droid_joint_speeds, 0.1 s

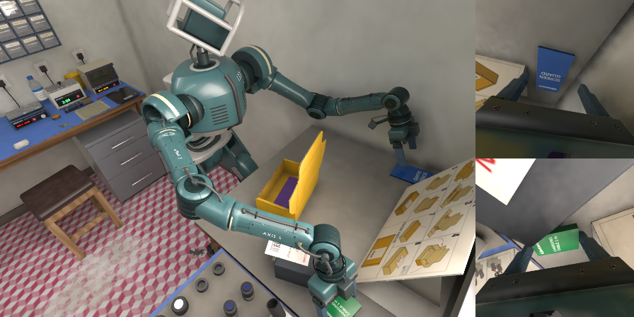R joints 84 28 -98 52 81 -64 40, 670 -272 20, 30 -7 -95, 22 97 0, 89. L joints 51 21 -17 72 27 -94 8, 646 300 79, 41 -1 -91, 2 100 0, 97. Torso joints 306. Base. Camera 712 -563 729, -55 52 -65, 75 65 -12

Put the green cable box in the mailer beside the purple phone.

[0.31, 0.26, 0.12, 0.45, 0.01, -0.35, 0.01, 0.21, -0.01, 0.01, 0.01, 0.03, 0.00, -0.01, 0.01, 0.12, 0.001, 0.000, 0.000, 0.00]
